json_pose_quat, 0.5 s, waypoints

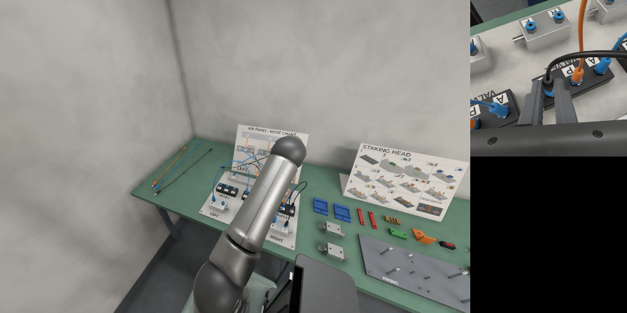R 32 -465 91, 26 69 -67, 94 -33 3, 11. Base. Head -67 39. Camera -34 71 730, 31 -71 -63, -92 -40 0
{"arm": {"position": [0.032, -0.465, 0.091], "rotation": [0.224, -0.741, -0.535, -0.338], "gripper": 0.011}, "base": [0.000, 0.000, 0.000], "head": [-1.162, 0.680]}

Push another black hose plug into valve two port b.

{"arm": {"position": [0.033, -0.465, 0.074], "rotation": [0.223, -0.741, -0.536, -0.337], "gripper": 0.000}}
